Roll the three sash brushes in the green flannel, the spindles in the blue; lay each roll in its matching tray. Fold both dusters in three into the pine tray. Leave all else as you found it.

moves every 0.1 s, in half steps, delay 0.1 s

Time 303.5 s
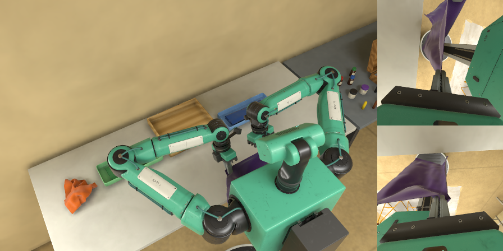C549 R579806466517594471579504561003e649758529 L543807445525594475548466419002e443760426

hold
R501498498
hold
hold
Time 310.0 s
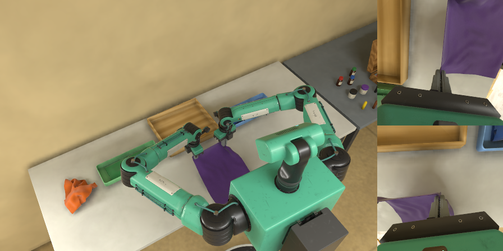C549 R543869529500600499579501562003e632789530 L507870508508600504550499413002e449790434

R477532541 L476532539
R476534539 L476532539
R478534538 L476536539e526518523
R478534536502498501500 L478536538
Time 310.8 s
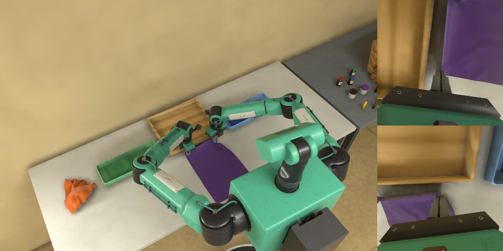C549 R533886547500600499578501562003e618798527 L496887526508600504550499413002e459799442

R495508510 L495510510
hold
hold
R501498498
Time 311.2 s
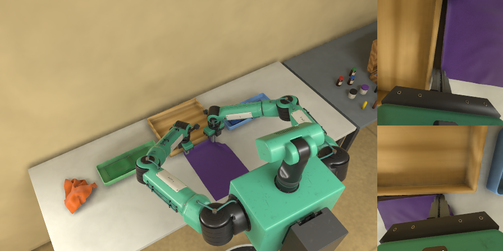C549 R532887548500600499578501562003e617799527 L496888528508600504550500413002e460801443

hold
hold
R501502498
R501506498
R501508498
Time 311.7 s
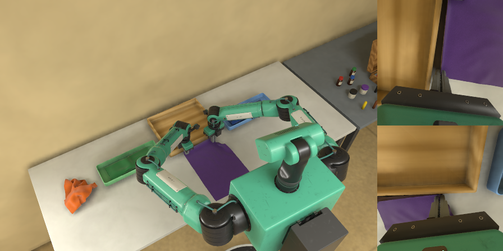C549 R532888548500600499578501562003e617800526 L496888528508600504550500413002e460801443

R502508499
R499508498
R499508498
R501498498
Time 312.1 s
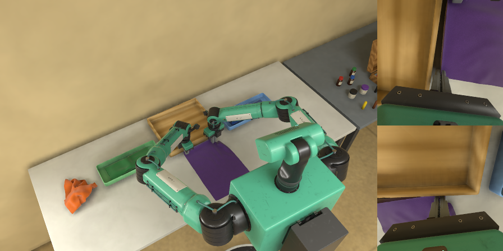C549 R532890548500600499578501562003e616801526 L496888528508600504550500413002e460800443

hold
hold
hold
hold
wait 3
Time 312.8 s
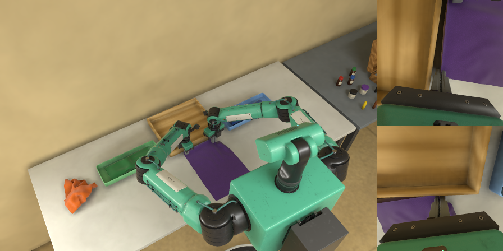C549 R532889548500600499578501562003e616801526 L496888528508600504550500413002e460801443

R501500498500500500510
R502500499500500500507
R505500503500500500510
R507500504
R509500503502500499517
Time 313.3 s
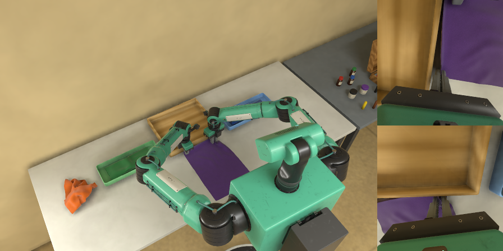C549 R532890549500600499578501562009e617801526 L496888527508600504550500413002e460801443

R509500503
R510502505500500500524
R509502503
R509502503500500500508
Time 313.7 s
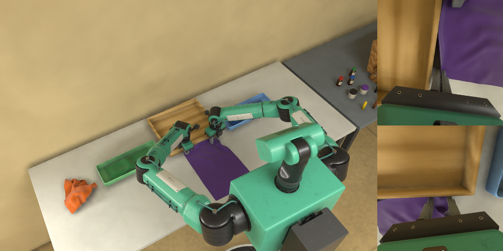C549 R534890550499600499578501562034e618801526 L496888527508600504550500413002e460801443

R510502505
R509502503
R507500502
R504500501
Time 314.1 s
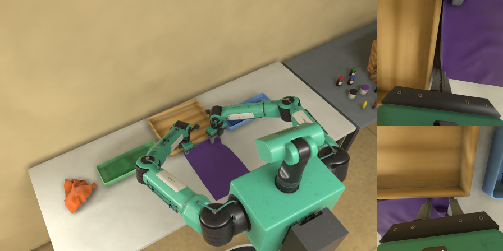C549 R535890551499600499578501562042e619800527 L496888527508600504550500413002e460801443

hold
hold
L501498498500500500520
hold
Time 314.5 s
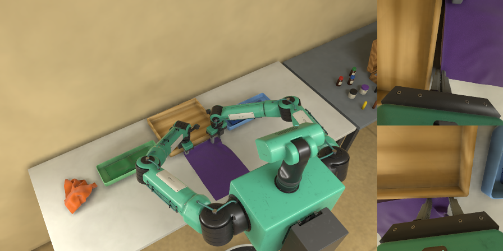C549 R536890551499600499578501562042e619800527 L496888527508600504550499413021e460801443

hold
hold
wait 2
R501484498 L500482500
R503466497 L500466500
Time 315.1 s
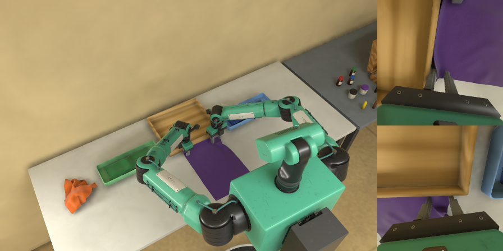C549 R536889551500600499578501562042e620800527 L496887528508600504550499413022e460800443

R504446493500502500500 L503450495
R509440487500506500500 L507446488
R509452483500518500500 L512458484
R514474479500530500500 L513476479501500502503
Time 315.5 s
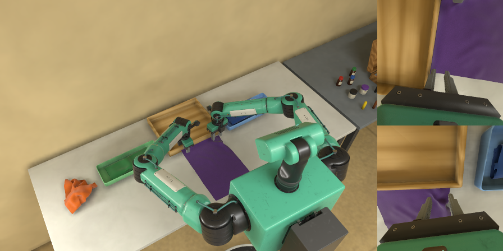C549 R537879550499600500580501560042e624794529 L496878527508600504550500413022e457795441

R518490476500536500500 L515492474499500502500
R519494473500538500500 L517496474498500501504e495490497
R520496471499538498500 L518496471498500501500e495492497
R518496471500536500500 L516494470499500502500
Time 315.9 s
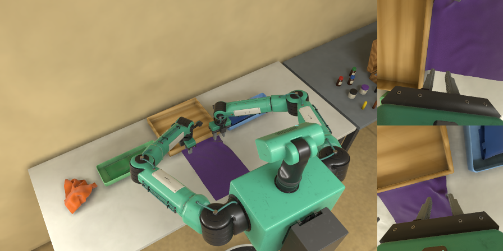C549 R540877545499600500593501536042e629793530 L500877522507600504550500413027e455793440

R520496471500536500500 L518496469
R520496471500536500500 L518498471
R520496469500536500500 L520498471499500502500
R520496471500536500500 L518498469499498502504
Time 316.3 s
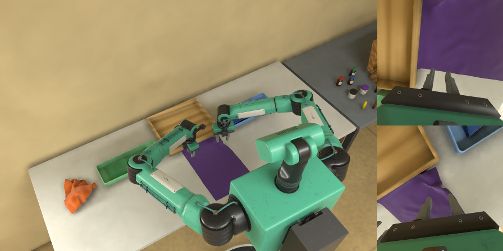C549 R544876539500600500599501510042e634794530 L503876516505600503550500413027e453793438

R520496471500536500500 L518496469
R520496471500536500500 L516496470498500501505
R518496471500536500500 L518496471
R518494471499536498500 L518496471499500502500
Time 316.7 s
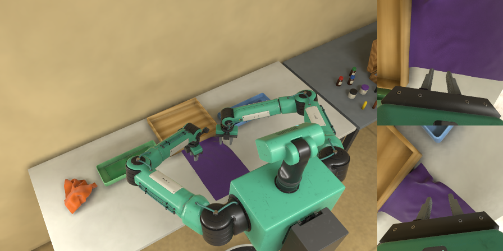C549 R549876533499600500598501480042e638794530 L507876509504600502551500414032e451792437

R520494471499536498500 L518498469
R520496469500536500500 L518498469499500502503e497496497
R520496469502538499500 L518496469e501494502
R520496471502538499500 L518496471
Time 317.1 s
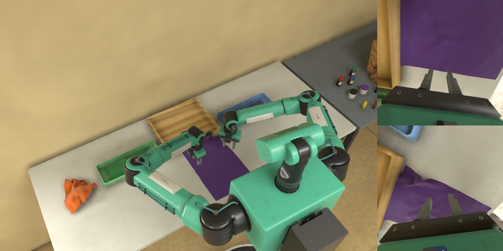C549 R552875528500600500591500458042e642794530 L511875504503600501551500414035e451791436

R518496471500536500500 L518496471
R518496469500536500497 L518496469499500502503
R518494471500536500500 L516496470
R520494471500536500500e512500498 L518498471
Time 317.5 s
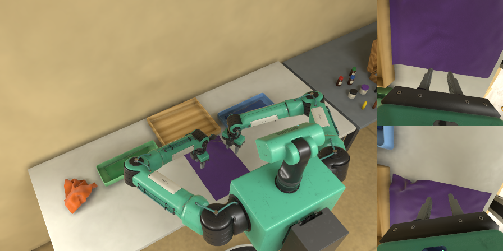C549 R557874521500600500574500433039e646796529 L515875497501600501551500414038e450791435

R520496471500536500500 L518498471498498501500
R518496471500536500500 L517496472
R516496476500530500500 L513496475499500502500
R511498482500520500500 L511498482501500502503
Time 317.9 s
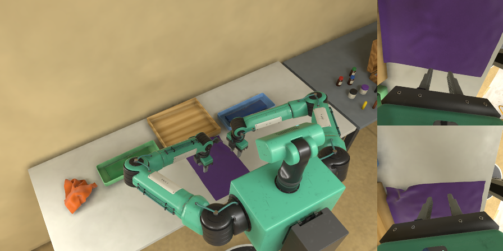C549 R560874516500600500556500417039e650796528 L518875492501600500551500414038e450791435

R505498490500510500500 L507498489
R503498495
hold
hold
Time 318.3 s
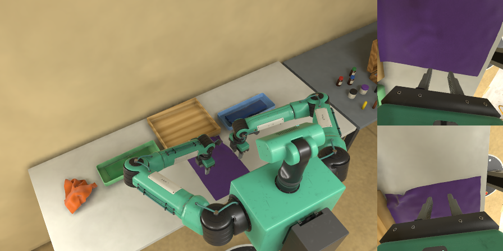C549 R561874515500600500551500414039e650796528 L519874491500600500551500414041e450792435

hold
hold
hold
R499498498
R498498499
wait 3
R504506493 L504506493
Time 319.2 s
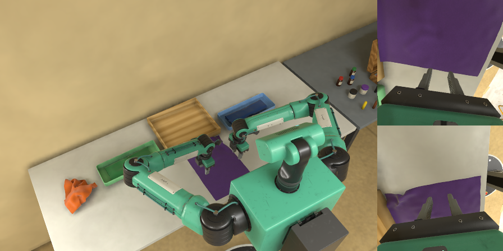C549 R561874515500600500551500414039e650796528 L519875491500600500551500414041e450792435

R507514488 L509514487
R509524483 L513522479
R511528480 L515528474500500500497
R513532479 L517534472e507516504
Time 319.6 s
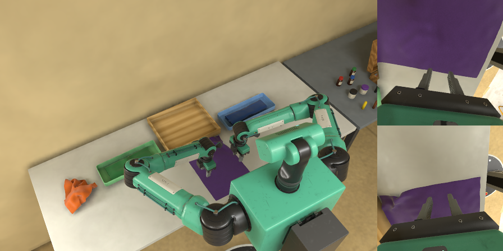C549 R563879511500600500551500414039e651799528 L522880487500600500551500414038e450795434

R513532479500498500500 L517534474
R511534482 L516534478
R508536485 L511536480498500501500
R504530493 L507530488
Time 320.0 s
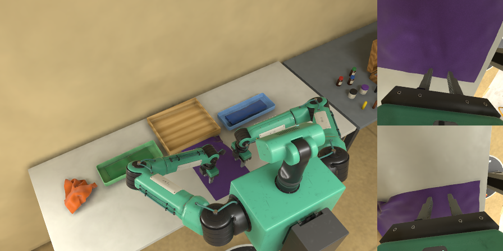C549 R565886509500600500552500414039e651803526 L524887483500600500551500414038e452799435

R501520496 L503522495
R499510498 L499512498
L499504498
hold
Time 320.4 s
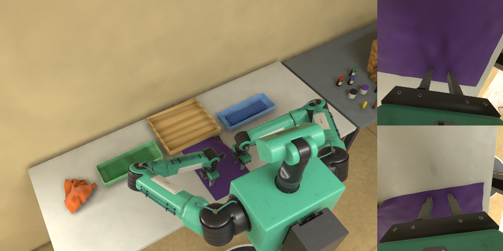C549 R565889509500600500552500414039e651805526 L525890482500600499551499414038e452801435

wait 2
R501502498 L501500498
R501504498 L499504498
R501506498 L499506498
R499506498500500500497 L499506498
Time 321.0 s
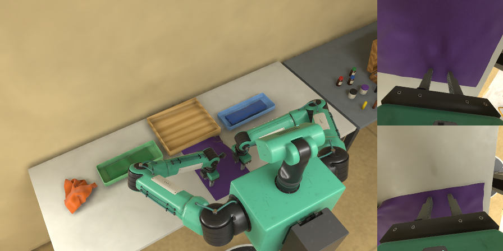C549 R565890509500600500552500414039e651805526 L525891482500600499551499414038e453801435

R499508498 L499508498
R499508498500500500493 L499506498500500500495
R501506498
hold
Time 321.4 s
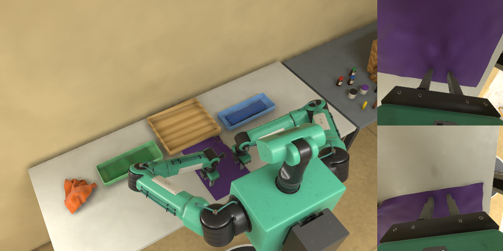C549 R565890509500600501552501414033e651805526 L525891482500600500551500414033e453801435

hold
R501506498498500501495 L501506498500500500495
hold
R501506498500500500495 L499504498500500500494
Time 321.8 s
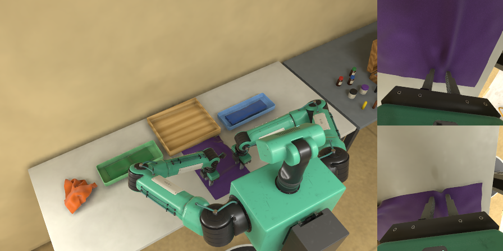C549 R565890509500600500552500414024e651805526 L525891483500600500552500414023e453801435

hold
R501506498500500500494 L499506498500500500495
hold
R501506498498500501495 L499504496500500500494
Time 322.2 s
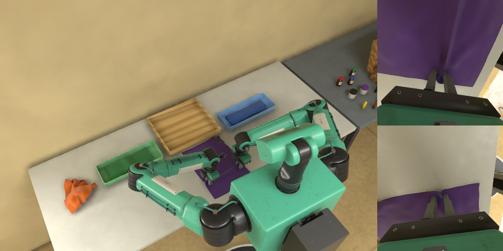C549 R565890508500600501552501414014e651805526 L525891483500600500551500414013e453801435

hold
R501506498500500500495 L499506498500500500496
hold
R502506499499500498497 L499506496500500500497
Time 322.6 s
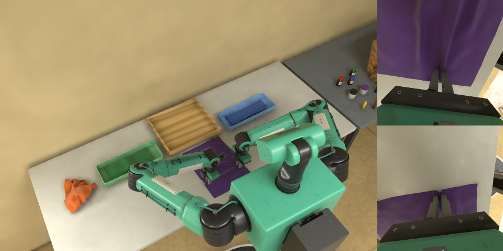C549 R565890508500600500552501415009e651805526 L525891483500600500551500414009e453801435

hold
R502506499
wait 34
R502508499
hold
R502506499 L499508496
hold
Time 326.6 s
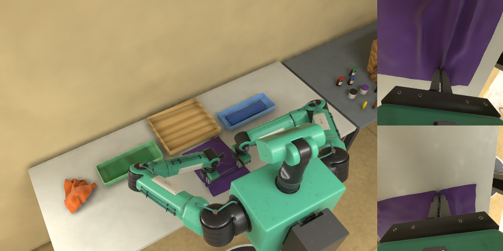C549 R565890508500600500552500415004e651805526 L525891483500600500551500414005e453801435

L499506496
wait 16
R502492499 L499494498500498500500
R502476501 L498478499
R501454504 L495454504500498500495
R499438502501498502500 L494436506500498500500
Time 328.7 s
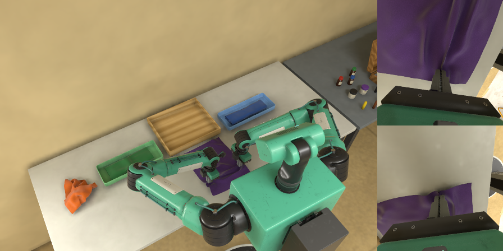C549 R565883509500600500552500415003e652803526 L524884484500600500552500415002e452799435

R495432506 L492432507500498500500
R495432510 L492432509
R491434513 L491434511e492460502
R491436513 L490434514e495458504
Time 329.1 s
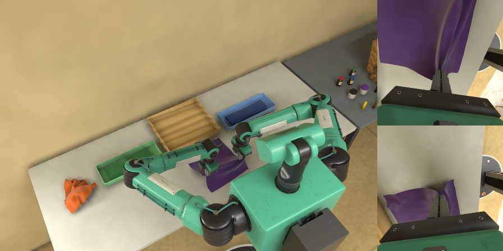C549 R564871511499600500553500415003e653796528 L523872486500600500553500415002e449791434

R490434514 L490434514e494460502
R490434516 L490434514
R491436517 L488436516
R487436521 L487436519
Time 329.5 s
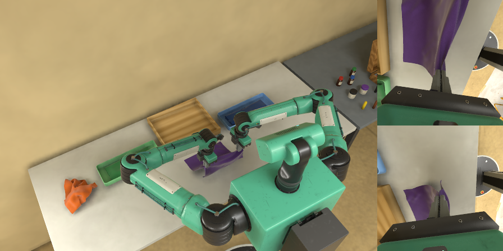C549 R561857515499600500553500415003e653789529 L520858489500600500553500415002e448783434

R486438521501500498500 L486438521
R484438524 L484440524
R483440526e487466506 L482440524
R483440526e483464505 L482440524
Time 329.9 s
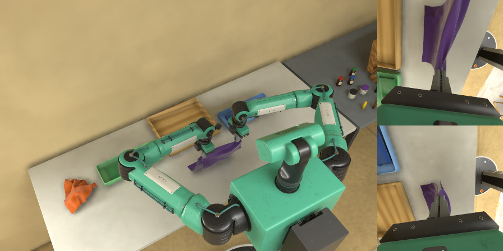C549 R558844520500600500553500415003e650783530 L517845495500600500553500415002e447776434

R483440526 L482438524
R482440522 L480440523
R479438519 L476438518e499464496
R473438515 L472440513
